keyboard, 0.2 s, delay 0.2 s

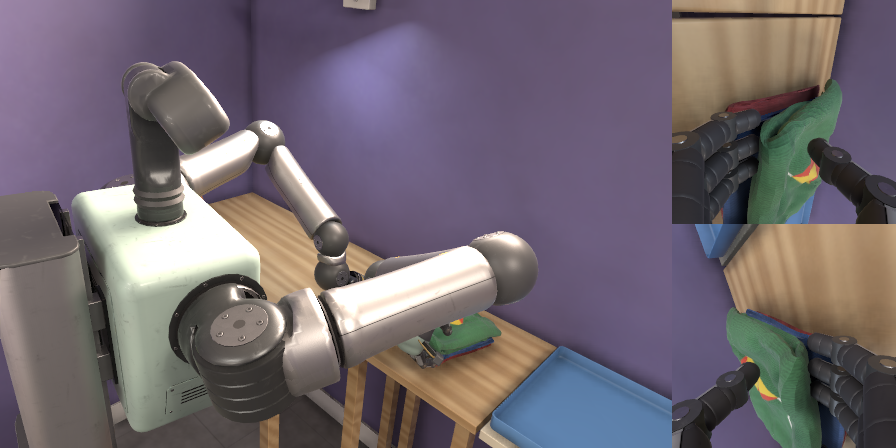R 270 709 914, 64 60 48, -54 80 -27, 40, tips 0 -30 145, 23 28 147, 0 28 147, -23 28 147. L 188 712 1043, 69 60 40, 47 -79 39, 38, tips 0 29 145, 23 -28 146, 0 -27 146, -23 -28 147. Base. Camera 788, 3 43 90, 100 -6 0

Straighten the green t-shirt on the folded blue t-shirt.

R> a7 s5 L> a7 s5 z4 middle 0 -1 1 ring 0 -1 0
